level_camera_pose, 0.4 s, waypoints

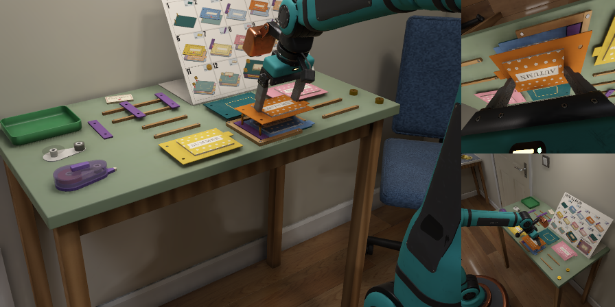R 107 478 1185, -18 95 27, -83 1 -56, 99. Camera 1340, 0 46 89, 100 0 0
R527620546482595527417501444099

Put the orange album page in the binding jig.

R526620546481594527417500444088
